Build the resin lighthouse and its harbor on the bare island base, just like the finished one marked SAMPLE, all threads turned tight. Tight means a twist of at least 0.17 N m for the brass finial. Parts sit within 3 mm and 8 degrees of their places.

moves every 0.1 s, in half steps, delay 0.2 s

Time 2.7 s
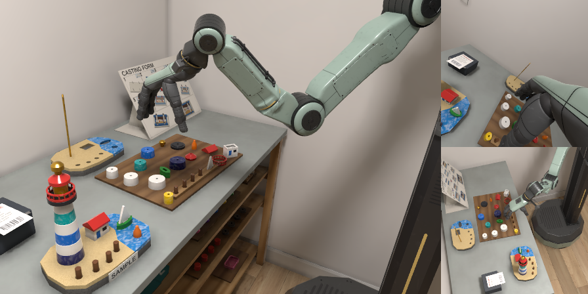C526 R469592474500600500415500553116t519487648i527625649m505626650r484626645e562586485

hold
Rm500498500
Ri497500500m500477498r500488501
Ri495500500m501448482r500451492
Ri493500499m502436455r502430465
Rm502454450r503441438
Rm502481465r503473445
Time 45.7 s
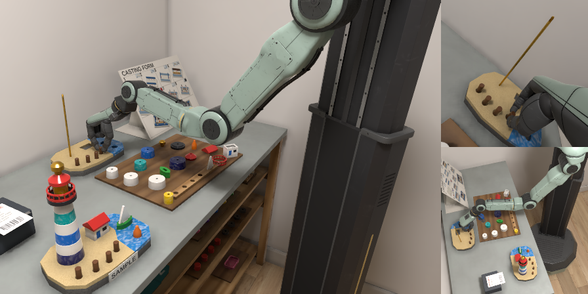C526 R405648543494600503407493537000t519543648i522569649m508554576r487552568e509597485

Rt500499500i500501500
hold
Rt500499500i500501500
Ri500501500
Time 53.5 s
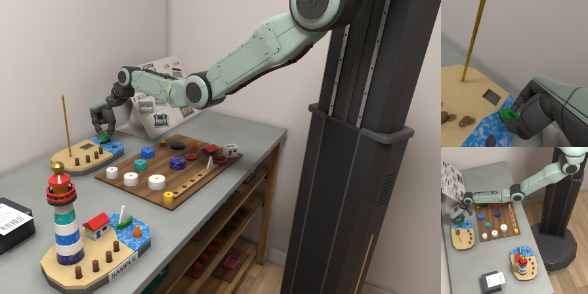C526 R402645567500600500411500546009t520536648i521573650m508554576r487552568e496578502

R498512501
R500512500
R500512500
R500508500
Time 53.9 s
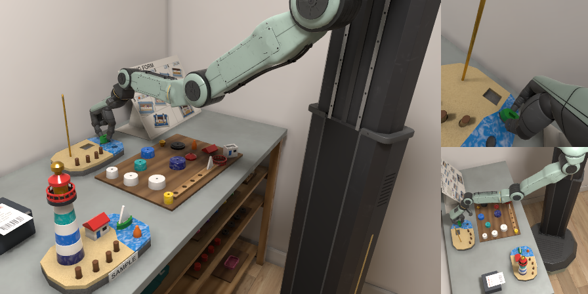C526 R402647567500600500411501545009t520536648i521573650m508554576r487552568e496577503

R500506500
R500502500
hold
hold
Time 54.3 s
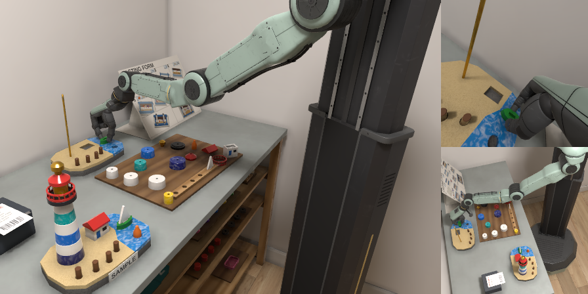C526 R402649567500600500411501545009t520536648i521573650m508554576r487552568e495576503

Rt501511497i501489497
R500502500t500504499i500496499
Rt500499500i501500500
Ri500501500
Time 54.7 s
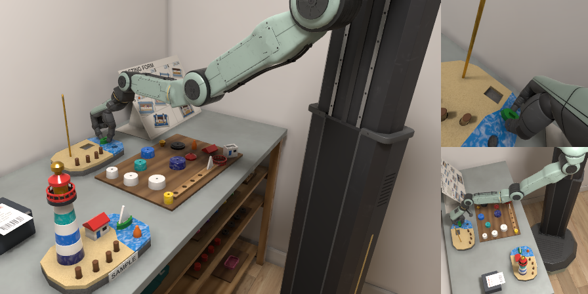C526 R402649567500600500411500545009t520536648i521573650m508554576r487552568e495576503

hold
Rt500499500i499501500
Rt500497500i499503500
R500496500t500493500i499510500m500500502r500498503
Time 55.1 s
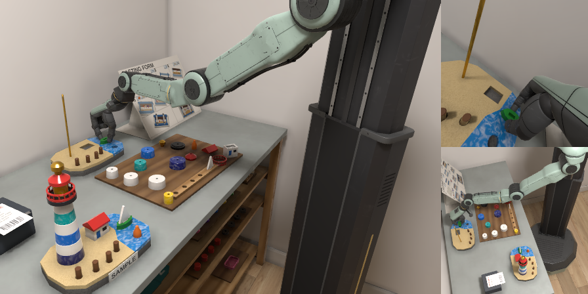C526 R402649567500600500411500545012t520533649i521574650m508554576r487552568e495576503

R502478499t500490500i499515499m500497505r500499506
R502458499m500499508r500499506
R507446501499502498500t499496500i499505500m500500507r500499507
R516444501499504498500m500501507r500499505
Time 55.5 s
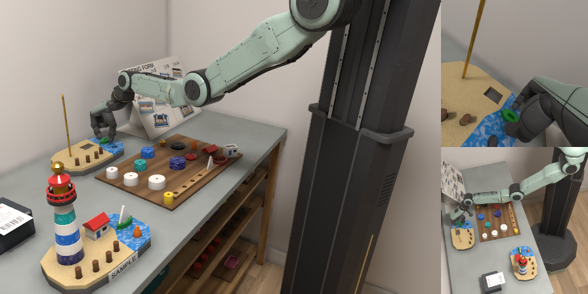C526 R402647567500600500411500545023t520527649i520584650m508553578r487550571e496577503

R535462503500508500500t500501500m500500505r500498505
R555484505500514500500t500501500
R578496505499520498500m500500502
R594498506500524500500
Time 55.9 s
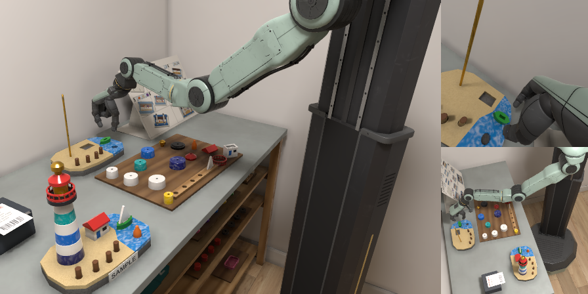C526 R406637567500600500412500548029t519523649i519589650m508552588r487549578e499582501

R604502508500528500500
R605504507499528498500
R606504509499528498500
R606504509499528498500
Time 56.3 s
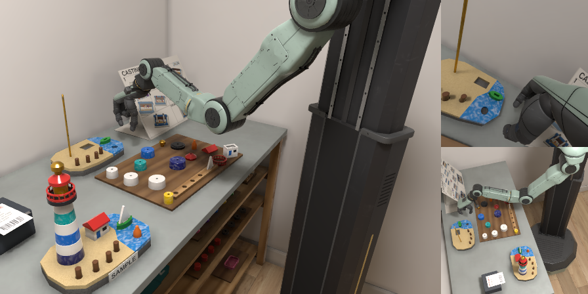C526 R425636569500600500422499563028t519524649i519589650m508552589r487548580e513595494

R606506509499528498500
R606506509499528498500
R606506509499528498500
R606506509499528498500
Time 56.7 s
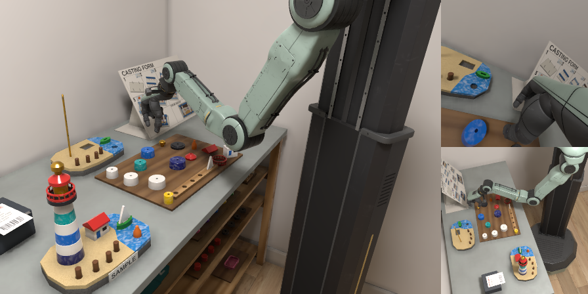C526 R452636571499600500440500580028t519524649i519589650m508552589r487548580e529605486

R604508508501528497500
R597510509501526497500
R583514507499522498500
R565516507499520498500
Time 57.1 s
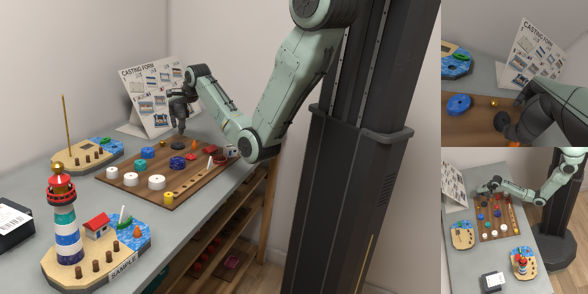C526 R472637573499600500456499590028t519524649i519589650m508552589r487548580e536609481

R539520503
R516520501502504499500
R504514500
R502506499
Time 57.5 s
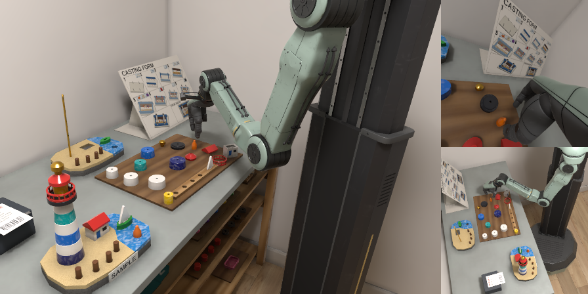C526 R487641574500600500469500595028t519524649i519589650m508552589r487548580e542611475

hold
hold
R496514500t500501500i500498500
R491528500497500499500t500505500i501495500
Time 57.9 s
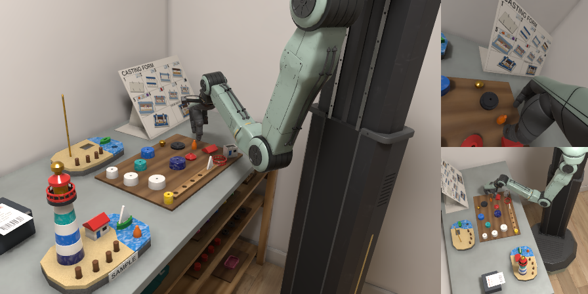C526 R487643574500600501469499595028t519524649i519589650m508552589r487548580e543611475

R493536499i501495500
R496534500t500505500i501495500
R499528498t500504500i500495500
R499520498t500504500i500495500
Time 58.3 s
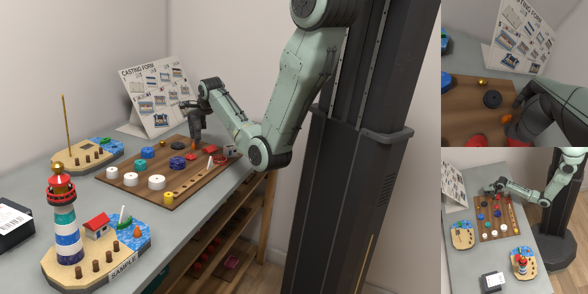C526 R486649574501600499469501595022t520528649i520584650m508552589r487548580e542611475

R500510500t500504500i500495500
Rt500504500i501495500
R500500500t500504500i501495500
Rt500504500i501495500
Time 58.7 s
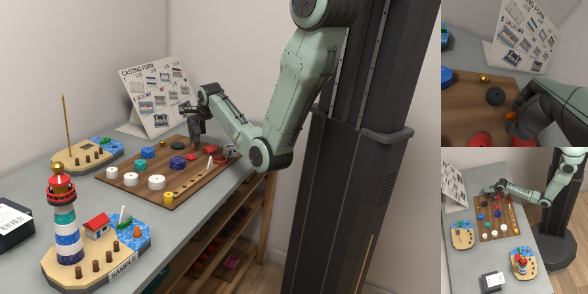C526 R486652574501600500469500595014t520532649i520579650m508552589r487548580e543612474

Rt500504500i500495500
Rt500504500i500495500
Rt500501500i500499500
Rt500505498i501495498m500500499r500500499
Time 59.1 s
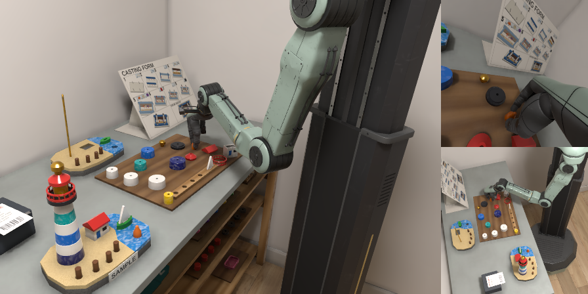C526 R486652574500600500469500595007t520537649i521573650m508552590r487548580e543612474

Rt501510497i502490497m500500496r500500497
Rt501513496i502488496r500500496
R500498500m500500496r500500496
R500492500i501488496m500500496r500500496
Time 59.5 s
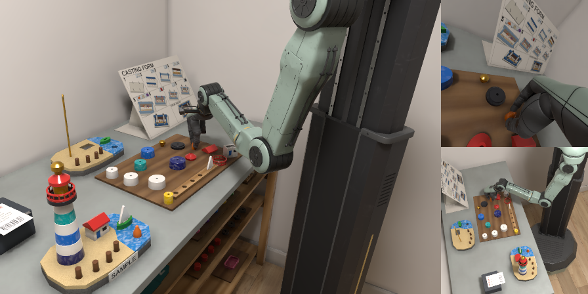C526 R486652574500600500469500595006t520538648i522572650m508552587r487548578e543612474

R500474500t501513497m500500496r500500497
R500456500m500500496r500501497
R493444499m500500496r500501497
R483444497
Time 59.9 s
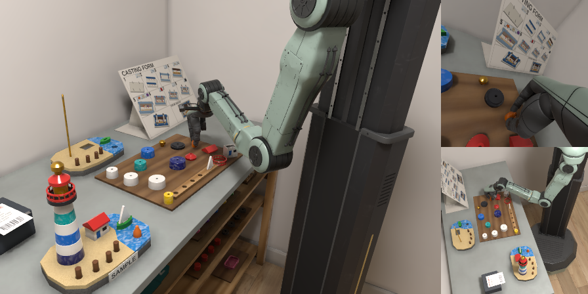C526 R486649574500600500469500595005t519538648i521571650m508552582r487548573e543611474

R463462491m500500497r500501497
R440484486
R415496480m500501497r500501498
R401498478
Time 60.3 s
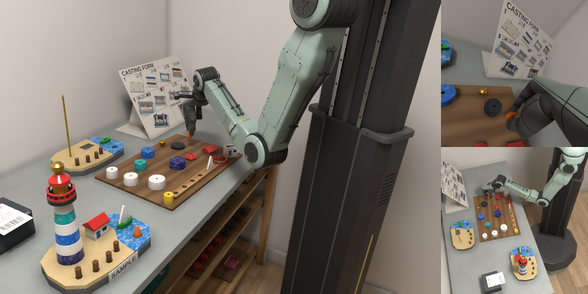C526 R480639572500600500469500595005t519538649i521571650m509553578r487550569e540610477

R396500476r500502499
R398500476
R398500476
R396502476
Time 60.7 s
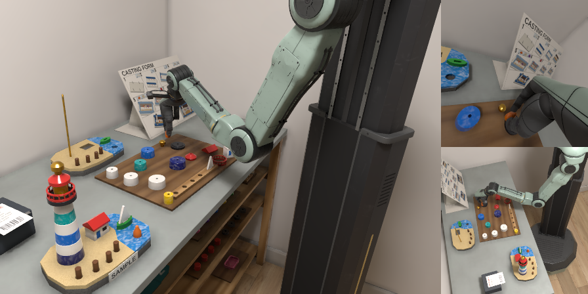C526 R458639567501600500469501595006t519538649i521571650m509554576r487551568e530607481

R396502476
R398502476
R403504478
R408506479
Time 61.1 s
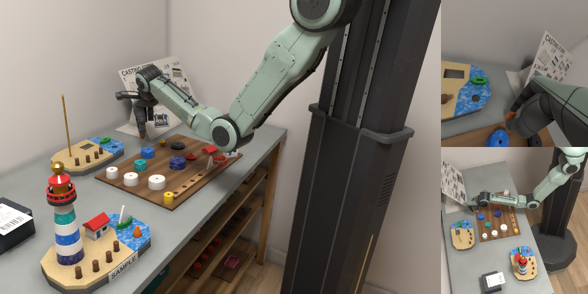C526 R432639562501600500469501595006t519538649i521571650m509554576r487552568e512599484

R425510482
R445514486
R470520492
R488520499
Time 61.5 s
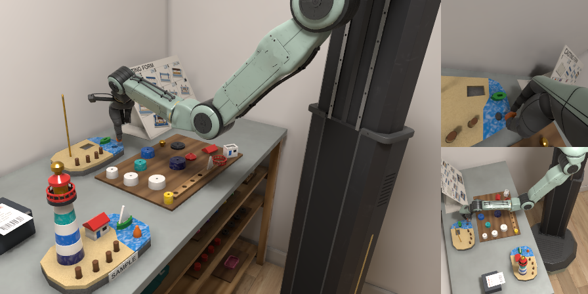C526 R416641558501600500469501595006t519538649i521571650m509554576r487552568e503593485

R500514500501500502500
hold
hold
hold
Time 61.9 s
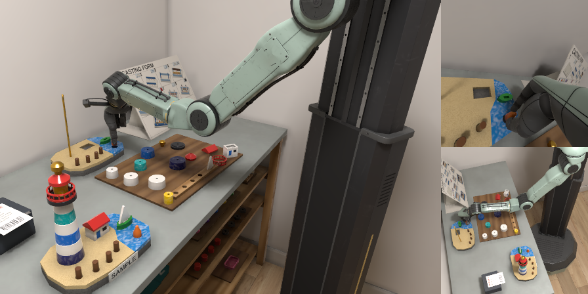C526 R413645557501600500469500595006t519538649i521571650m509554576r487552568e500591485

R501506506493500499500
R500512509486500498500
R499512507
R501514502
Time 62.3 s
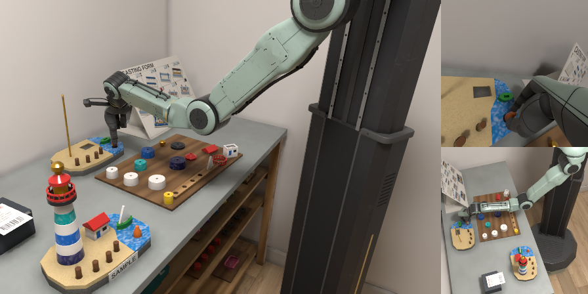C526 R413646558501600495469505595006t519538649i521571650m509554576r487552568e499589488

R499512498
R502516499
R501514502t503514496i502490497
hold
